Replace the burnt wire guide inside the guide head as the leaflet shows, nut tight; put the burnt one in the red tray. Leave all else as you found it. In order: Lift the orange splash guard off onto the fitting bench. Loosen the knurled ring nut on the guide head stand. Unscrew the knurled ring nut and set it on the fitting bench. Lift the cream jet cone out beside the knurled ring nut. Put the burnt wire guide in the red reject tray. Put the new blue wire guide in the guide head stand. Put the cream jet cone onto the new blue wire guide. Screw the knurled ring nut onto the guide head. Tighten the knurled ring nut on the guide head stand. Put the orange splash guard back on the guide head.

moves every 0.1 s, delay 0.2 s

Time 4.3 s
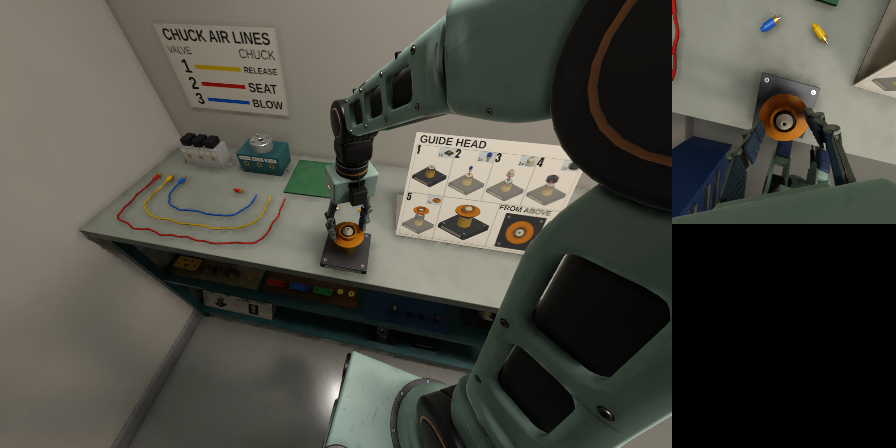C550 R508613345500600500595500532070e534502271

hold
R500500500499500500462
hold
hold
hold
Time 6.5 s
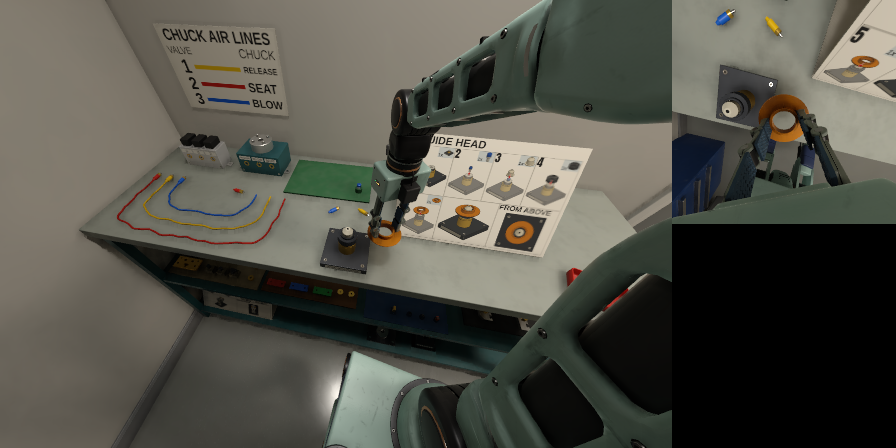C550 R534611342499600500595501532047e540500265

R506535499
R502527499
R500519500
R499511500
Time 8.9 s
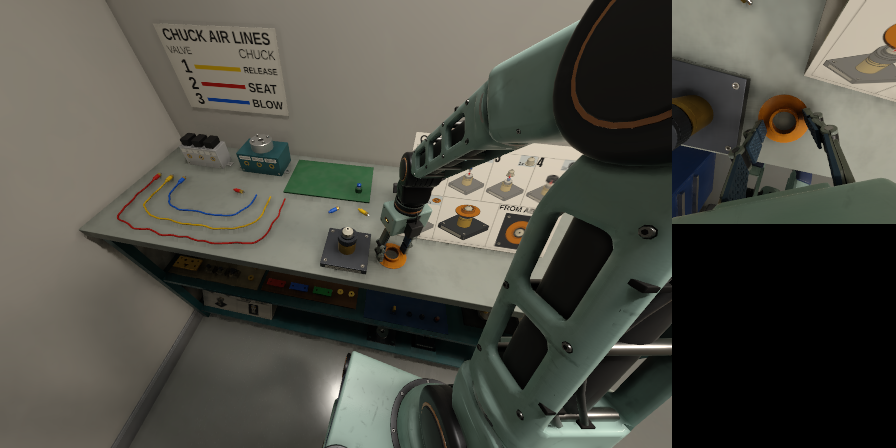C550 R541635342500600500595500532069e540504278

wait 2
Re495500500
Re490500500
Re487500500
Re487501500
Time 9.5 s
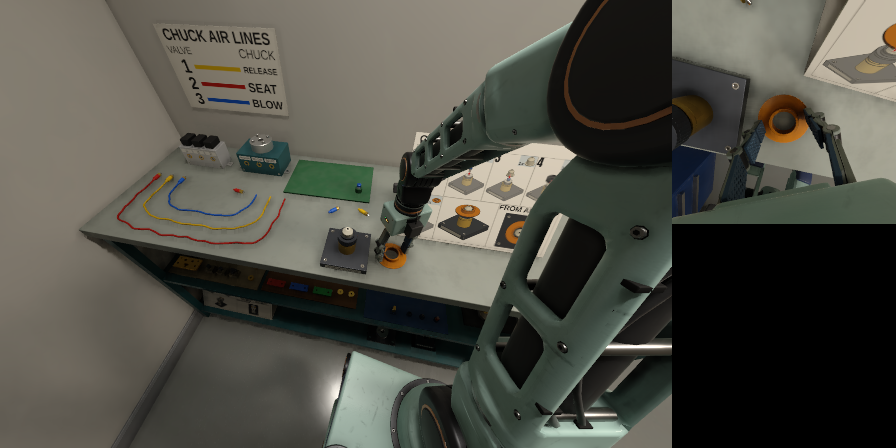C550 R541635342500600500595500532069e539504278

Re486501500
Re486501500
Re486502500
Re485502500
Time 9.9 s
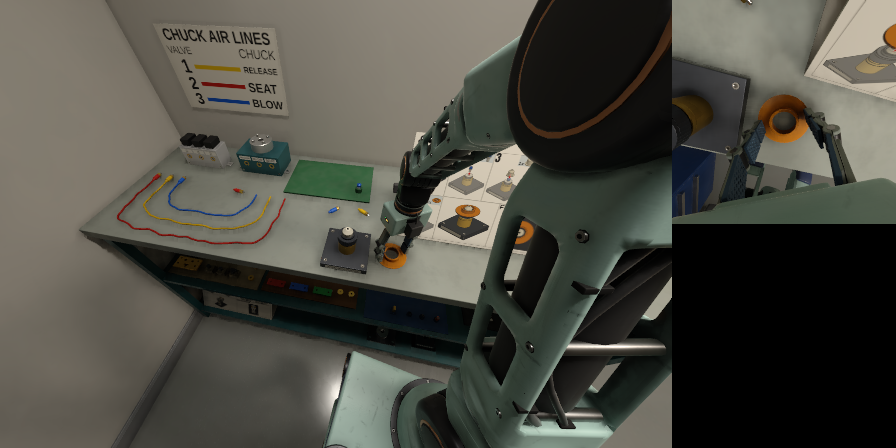C550 R541635342500600500595500532069e532504278

Re484502501
Re483503501
Re482504501
Re481505501
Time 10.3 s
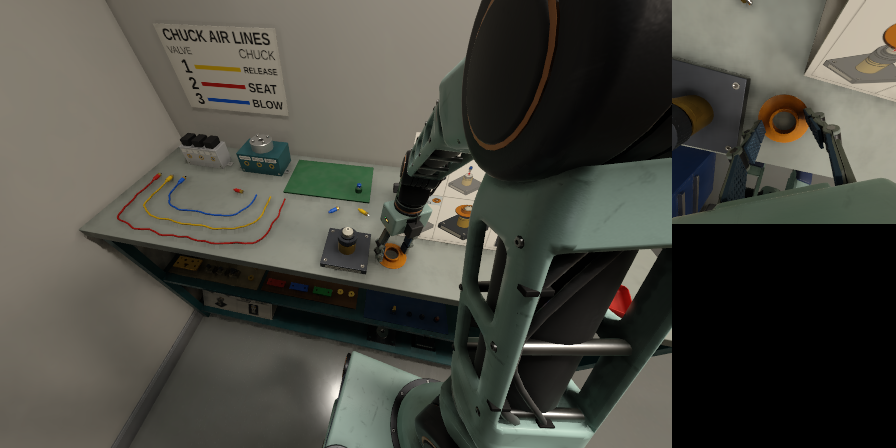C550 R541635342500600500595500532069e525505278

Re480506501
R499501499e478507502
R499500500e480506501
R500498500e489503500
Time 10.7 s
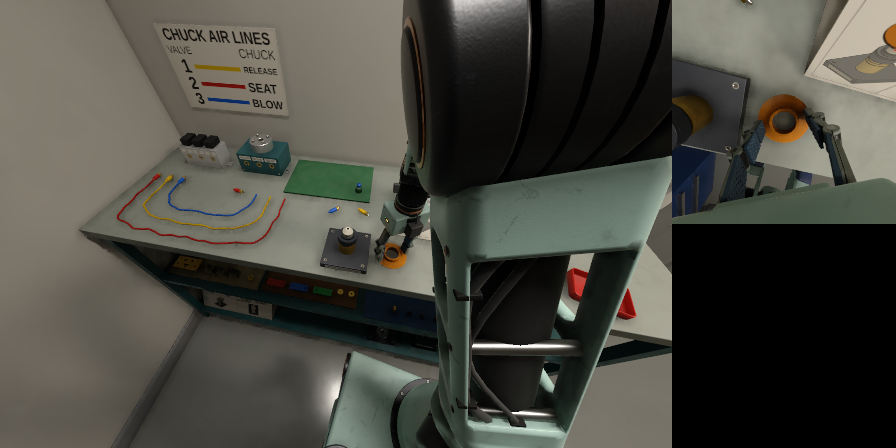C550 R541635342500600500595500532069e519507279

R501495500
R501492500
R500488500500506500500
R499484500500526500500
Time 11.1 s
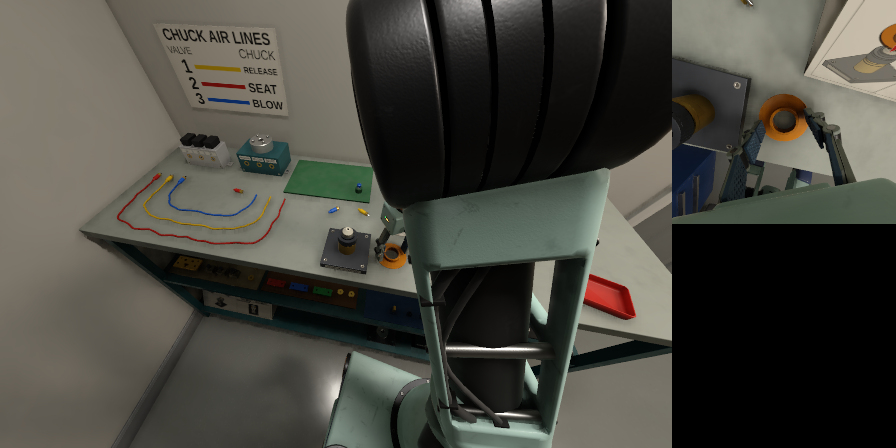C550 R541633342500600500595500532069e515508278

R498479500500544500500e486501489
R495474500499551500500e481503487
R492470501499552500500e479504486
R488468501500552500500e475506486
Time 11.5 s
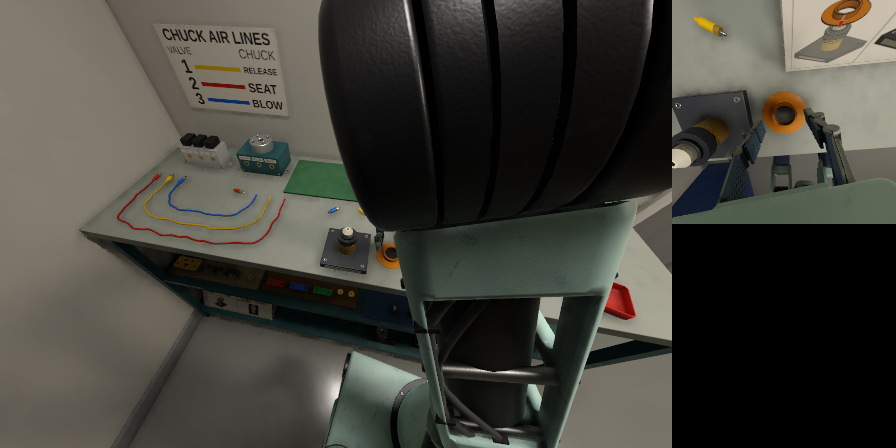C550 R540625342500600500599500487069e512507274

R482468501500552500500e469510487
R476471502499552500500e464516490
R473476503499552501500e461522494
R469481503500552501500
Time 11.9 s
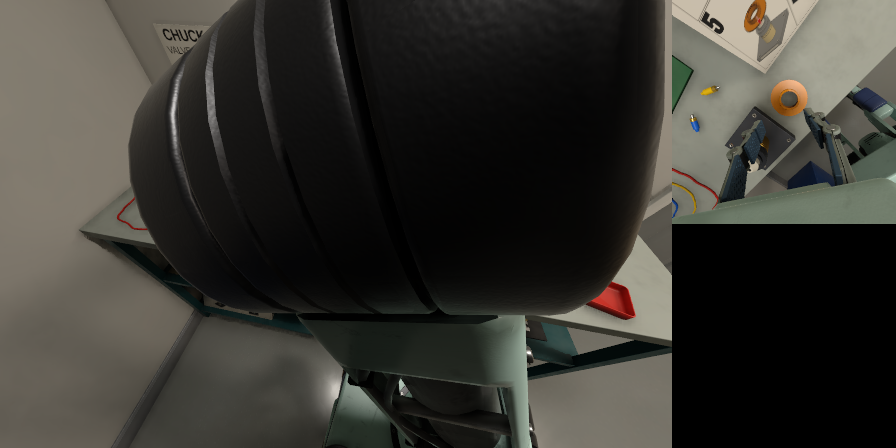C550 R534611342500600500560500420069e502510267

R466486503499552500500
R464492504499552500500
R466498504499552500500
R471503503500552501500
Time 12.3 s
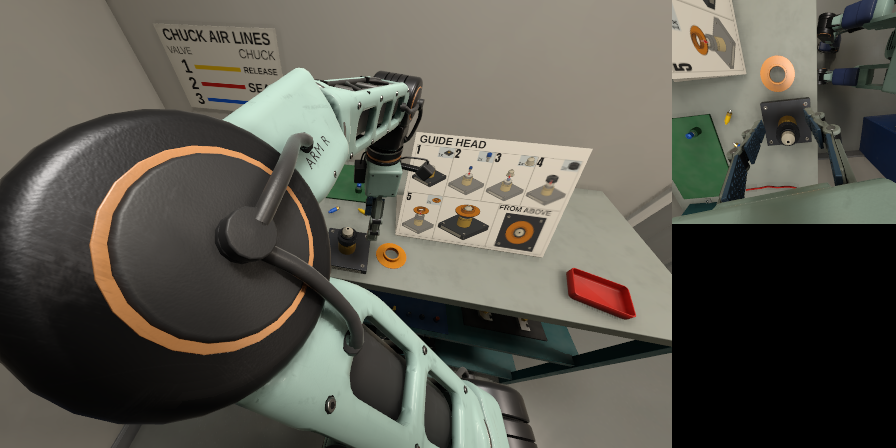C550 R518603344500600500476500403069e481524264

R478507503500552501500
R487508501500552501500e477532507
R494507501500545501500
R498504500500525500500
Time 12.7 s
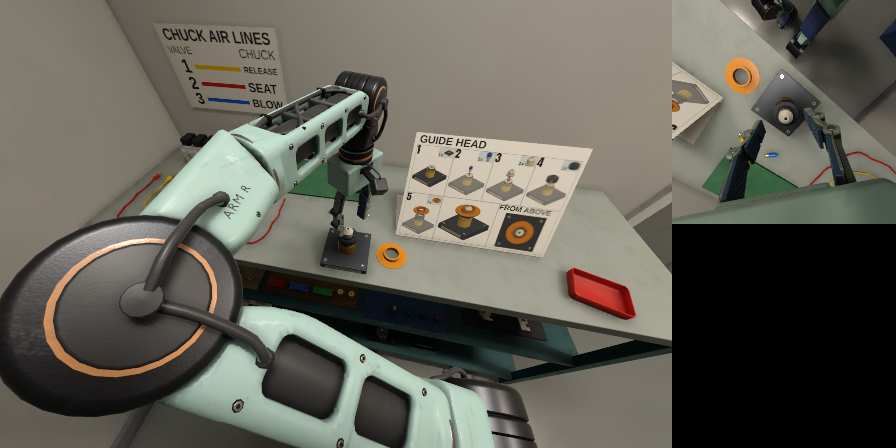C550 R509605345500600500420500440069e471534265

R500502500499507500500
hold
hold
R502505501500503500500
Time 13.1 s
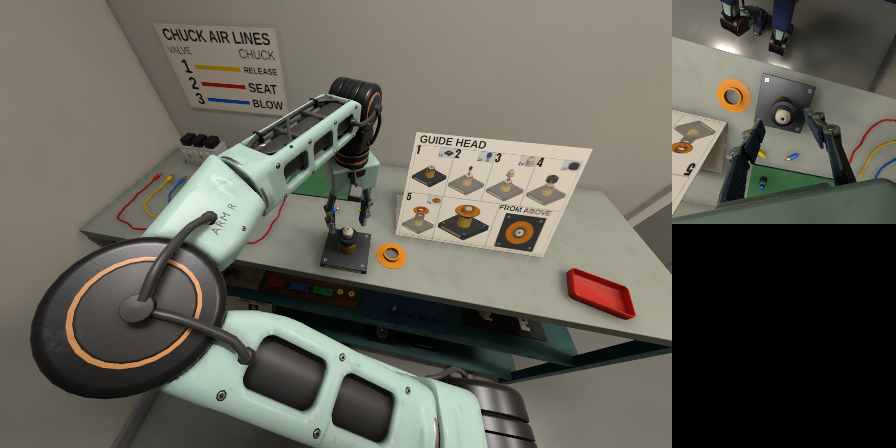C550 R508606345500600500405500469069e467541267

R503510501501507500500
R502517501500508500500
R500520500500507500500
R500519501500505500500
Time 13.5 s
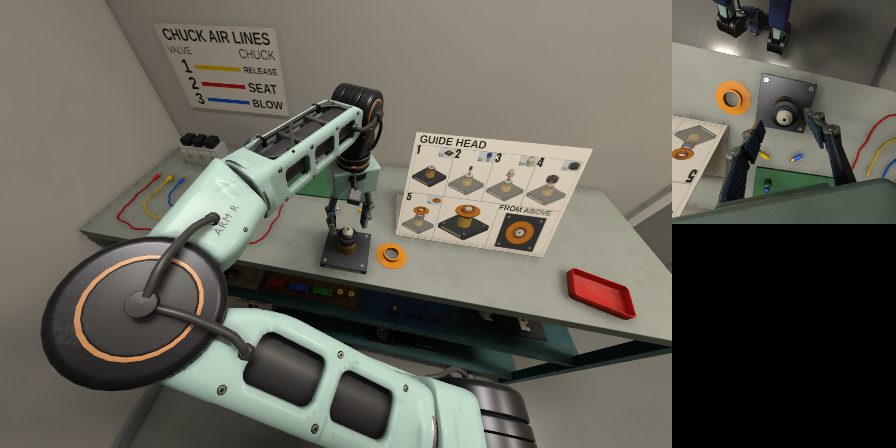C550 R509609345500600500403500475069e466543268

R500516500
R500511500
R500506500
hold
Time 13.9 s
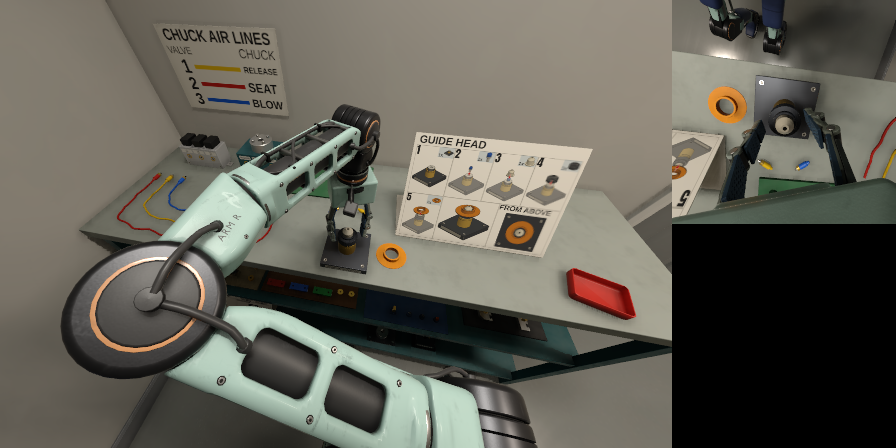C550 R509618346500600500402500481069e464547269

hold
R500500500500500500469
hold
hold
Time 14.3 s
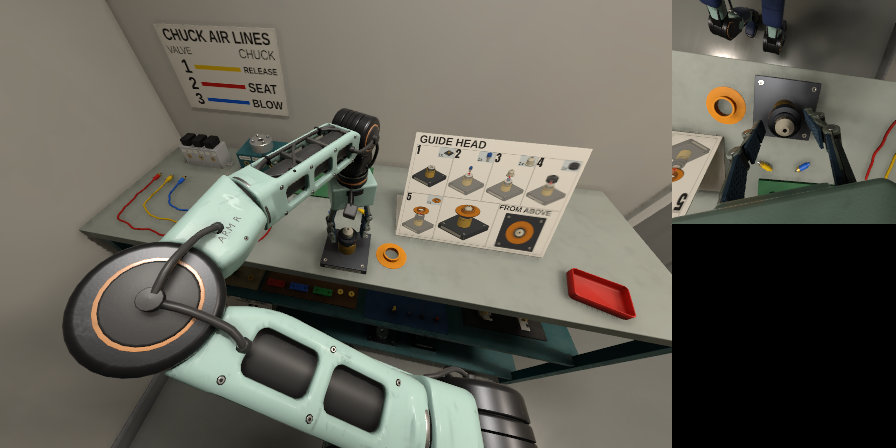C550 R509618346500600500402500481069e464547269

hold
hold
hold
hold
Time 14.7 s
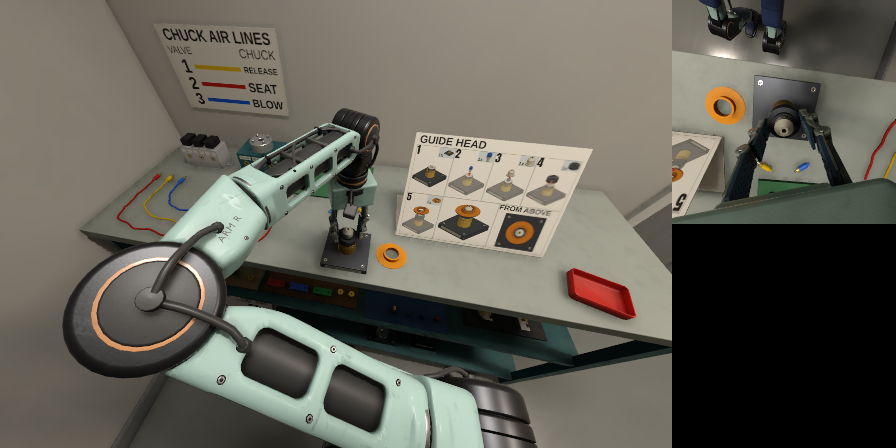C550 R508618346500600500402500481053e464547269

hold
R501500500500491500500e500499499
R501500500500480500500
R501500500500463500500
R501500500500450500500e512479495
R501500500500445500500
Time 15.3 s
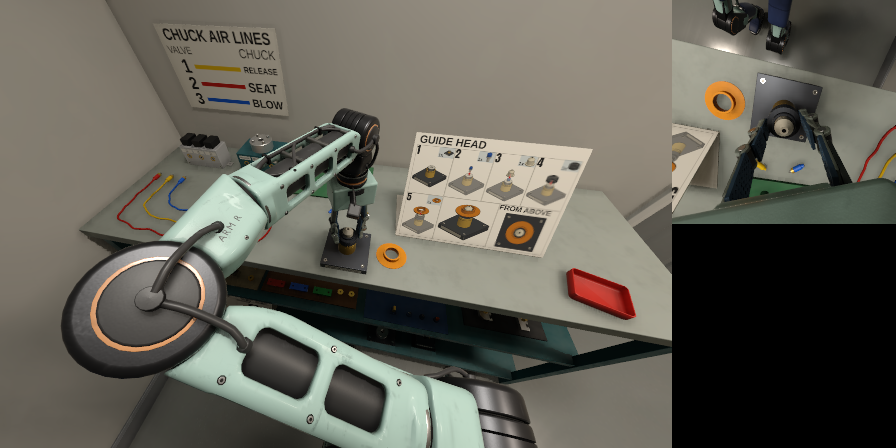C550 R508618346500600500405500468053e465546269

R501500500500444500500
R501500500500444500500e517475496
R501500500500444500500
R501500500500444500500e521476497
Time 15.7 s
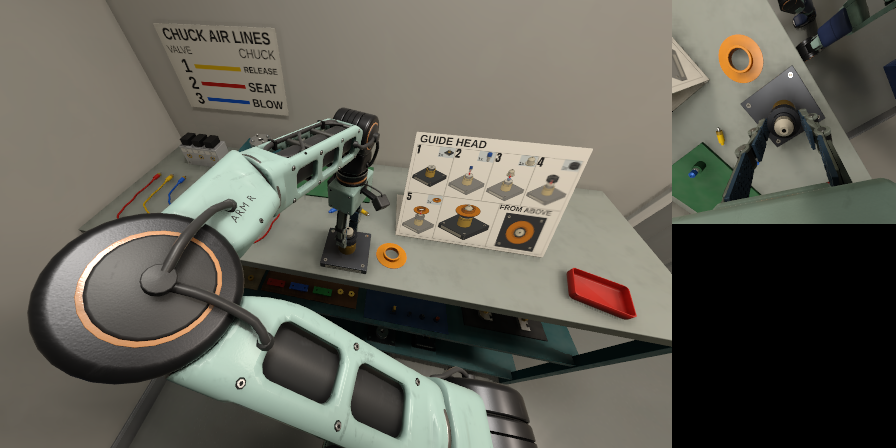C550 R508618346500600500457500410053e471535267

R501500500500445501500
R501500500500444501500e524477499
R501500500500443500500
R501500500501443500500
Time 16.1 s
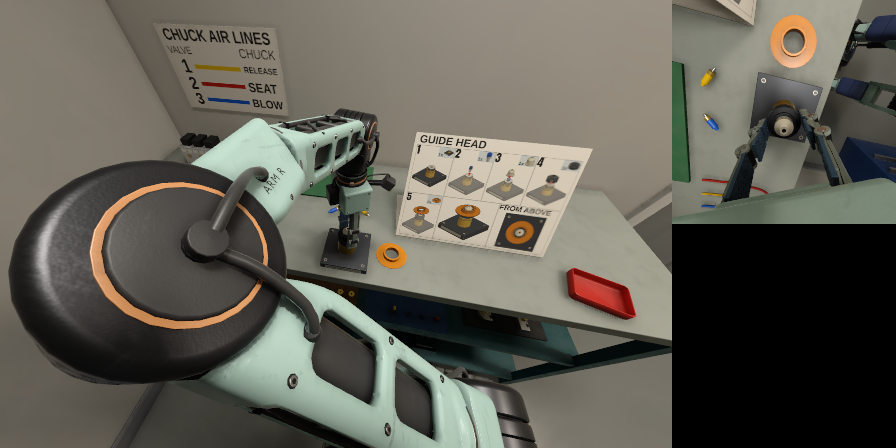C550 R508618345500600499549499413053e483522266

R501500500500444500500e528480501
R501500501500444501500
R501500501500445501500e527484503
R501500501500444500500
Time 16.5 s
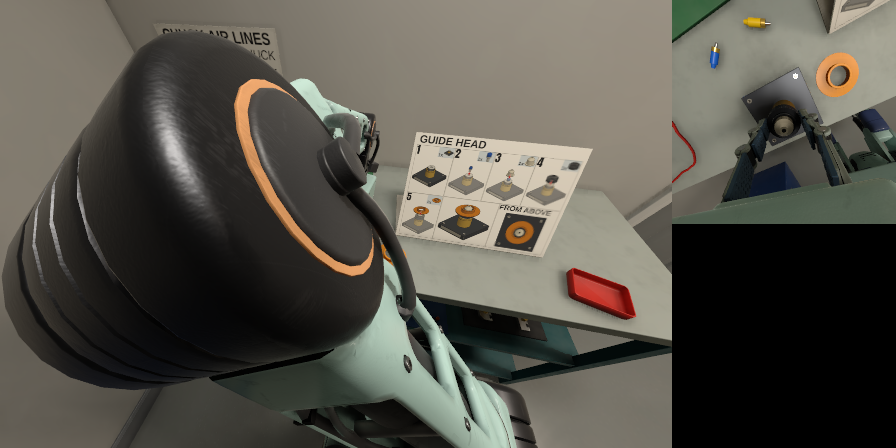C550 R508618345501600500598499480053e495513266

R500500501500444500500
R500500501500445500500e523490504
R500500501500444500500
R500500501500444500500e518493503
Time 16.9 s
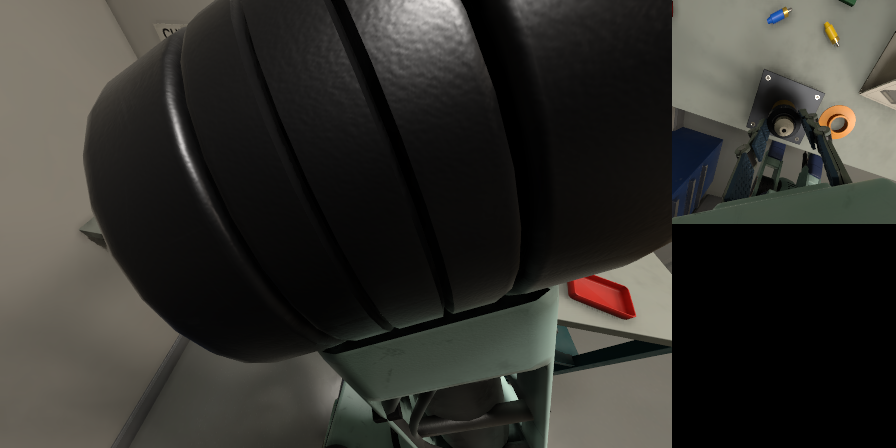C550 R508618345501600500580500560053e505508267

R500500501500443500500
R500500501500445500500
R500500501500444500500e514496503
R500500500500444500500
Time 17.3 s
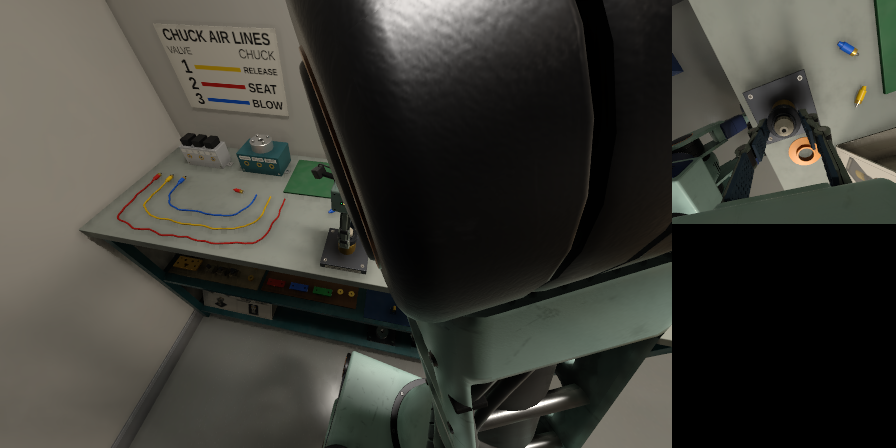C550 R508618345501600500507500600053e514505269

R500500500500444500500
R500500500500445500500e508499502
R500500500500444500500
R500500500500444500500
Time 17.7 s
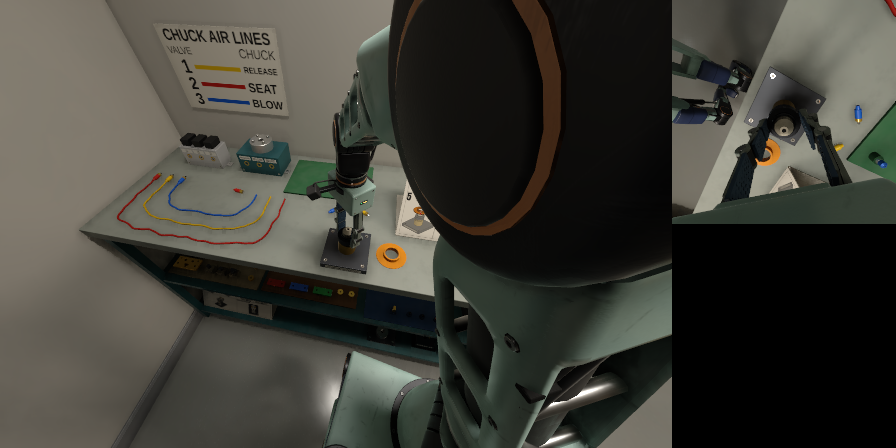C550 R508618345500600500430500572053e518504269

R500500500500448500500
R500500500500462500500e515498505
R500500500500479499500e521498507
R500500500500488499500e524498508
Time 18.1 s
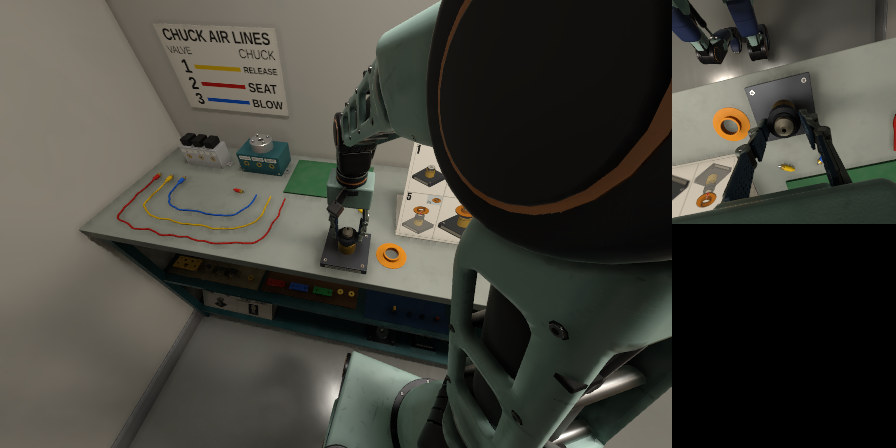C550 R508618345500600500400500507053e522503270

R500500500500490500500e523499508
R500500500500489500500e522500508
R500500500500489500500e523501508
R501500500500489500500e524502509
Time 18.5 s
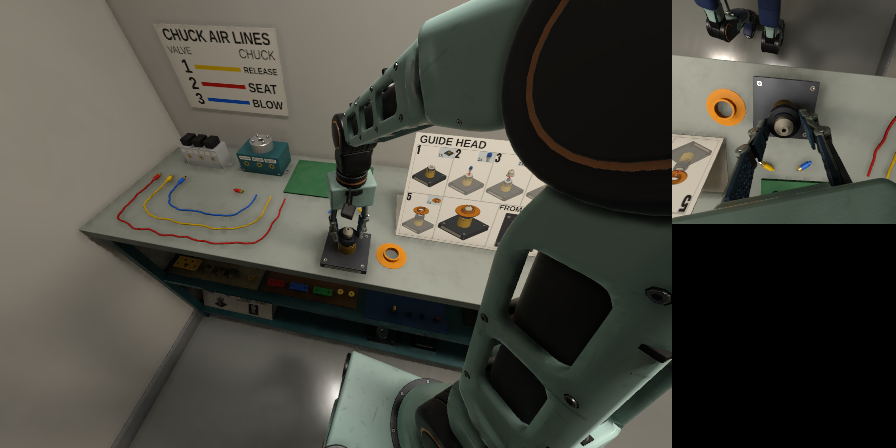C550 R508618345500600500402500483053e531503273

R501500500500489500500e524503510
R501500500500489500500e524504510
R500500500500490500500e523505511
R500500500500493500500
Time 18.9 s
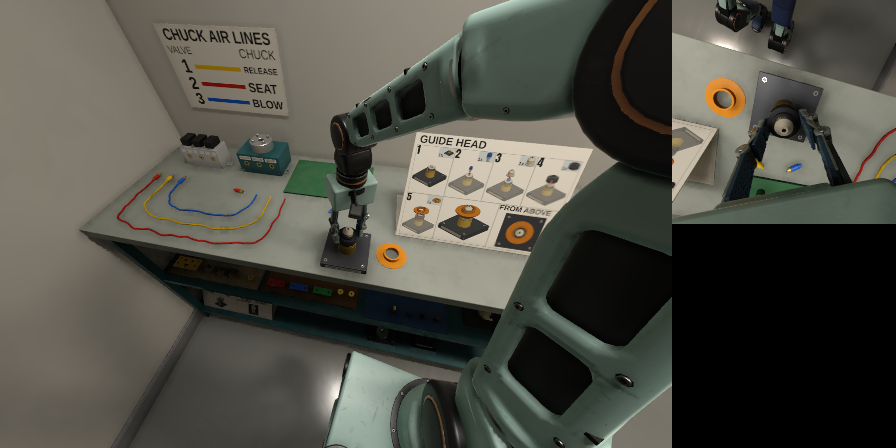C550 R508618345500600500407500464053e544504278

R501500500500497500500e507502504
hold
hold
R500500500
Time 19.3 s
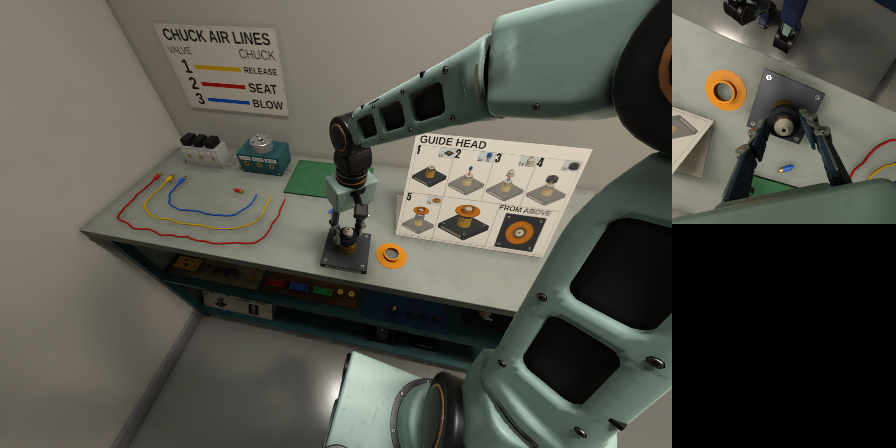C550 R508618345500600500410500456053e549505280

hold
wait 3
R500500500500500500513
hold
hold
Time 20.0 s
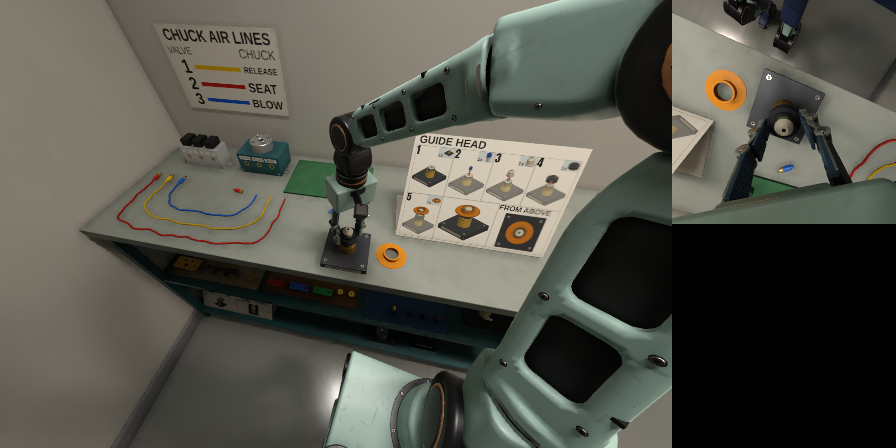C550 R508618345500600500410500456053e548505280

hold
R500500500500513500500
R501500500500536500500
R501500500500552500500
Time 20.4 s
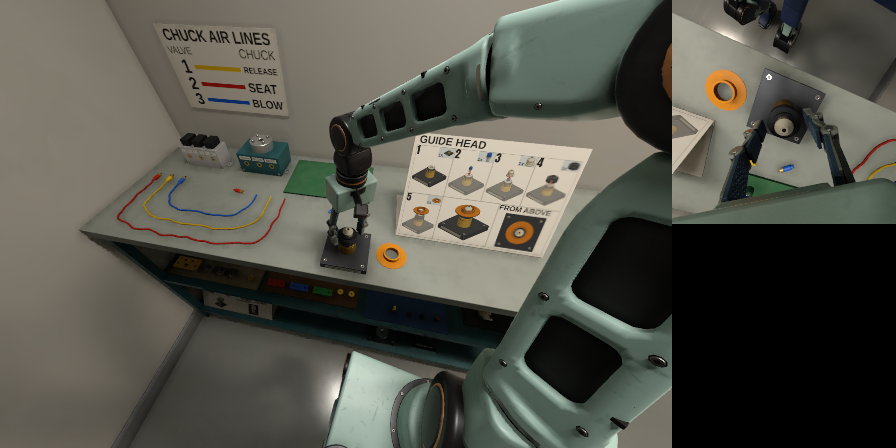C550 R508618345500600500407500463066e548505280

R500500500500556500500
R500500500500557500500
R500500500500558500500
R500500500501557500500
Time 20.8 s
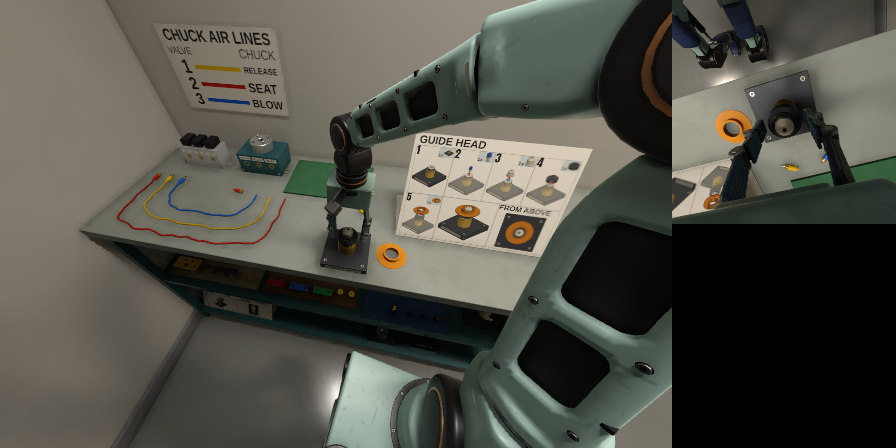C550 R508618345500600500406500533066e545504278

R500500500501558500500
R500500500500558501500
R500500500500558501500
R500499500500557500500
